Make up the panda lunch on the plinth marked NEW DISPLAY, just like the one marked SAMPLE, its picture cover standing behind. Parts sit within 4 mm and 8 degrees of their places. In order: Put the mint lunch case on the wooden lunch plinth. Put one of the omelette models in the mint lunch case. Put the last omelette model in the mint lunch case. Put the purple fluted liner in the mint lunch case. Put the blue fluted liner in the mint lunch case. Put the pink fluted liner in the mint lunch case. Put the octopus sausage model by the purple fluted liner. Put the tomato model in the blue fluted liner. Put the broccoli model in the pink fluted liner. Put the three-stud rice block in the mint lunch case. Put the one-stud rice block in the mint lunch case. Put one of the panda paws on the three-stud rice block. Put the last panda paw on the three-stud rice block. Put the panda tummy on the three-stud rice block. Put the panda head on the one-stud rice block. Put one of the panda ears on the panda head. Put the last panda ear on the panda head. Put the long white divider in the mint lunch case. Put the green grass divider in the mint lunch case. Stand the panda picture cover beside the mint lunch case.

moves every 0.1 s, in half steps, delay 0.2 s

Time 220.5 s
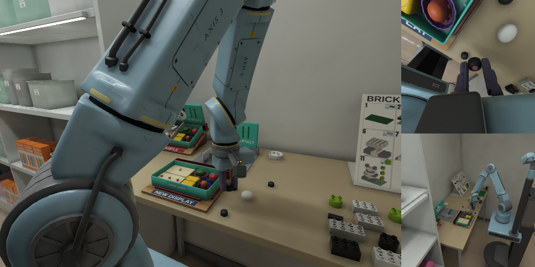C517 R512576374501600500589500545023e518455332

R412488556500468502500
R411488558500466500500
R411488558500466500500
R414490555500468500500
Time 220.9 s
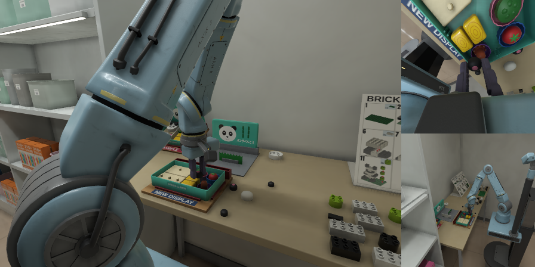C517 R493573386500600500575500566023e512456343

R416496555500468500500
R427514548500472500500
R444532537502478500500e483536559
R470538520502488500500
